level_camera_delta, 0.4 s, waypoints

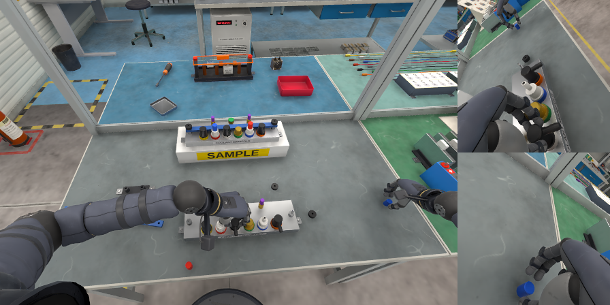R 553 663 326, 1 100 3, 26 -3 97, 29, tips 15 25 125, 24 69 125, 6 69 125, -10 40 66, -21 39 60. L 18 624 233, 1 100 0, -96 1 -26, 16, tips 15 -30 124, 24 -62 125, 4 -62 125, -10 -43 56, -22 -42 51. Base. Camera 694, 0 78 63, 100 0 0

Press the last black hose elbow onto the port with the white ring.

R500510499500500500499t500500500i500500500m500499500r500500500l501500499 L500498500500500500485t504465484i497516493m501517492r500500500l501501501 B500500500
